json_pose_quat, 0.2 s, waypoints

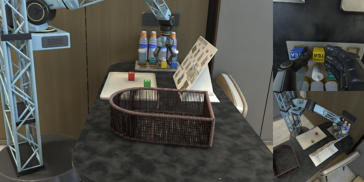R 837 -84 62, 0 3 -100, -83 55 1, 43, tips 0 -34 176, 30 31 178, 0 33 178, -30 31 178. Base. Camera -353 -1631 523, 50 80 -33, 85 -53 2
{"arm": {"position": [0.837, -0.084, 0.062], "rotation": [0.007, -0.472, 0.881, 0.011], "gripper": 0.043, "thumb": [0.000, -0.034, 0.176], "index": [0.030, 0.031, 0.178], "middle": [0.000, 0.033, 0.178], "ring": [-0.030, 0.031, 0.178]}, "base": [0.000, 0.000, 0.000]}

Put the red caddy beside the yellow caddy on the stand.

{"arm": {"position": [0.833, -0.085, 0.072], "gripper": 0.045, "thumb": [0.000, -0.036, 0.176], "index": [0.030, 0.034, 0.178], "middle": [0.000, 0.034, 0.178], "ring": [-0.030, 0.034, 0.178]}}
